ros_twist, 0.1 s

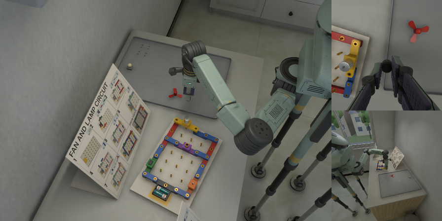R 603 81 132, 0 -1 -100, 10 -100 0, 17. Base. Camera 485 939 1227, 14 -56 -82, -96 -28 3

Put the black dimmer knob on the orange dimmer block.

twist: {linear: {x: -0.020, y: 0.235, z: 0.002}, angular: {x: -0.03, y: -0.04, z: 0.15}}
gripper: {position: 0.012}
cmd_vel: {linear: {x: 0.000, y: 0.000}, angular: {z: 0.00}}
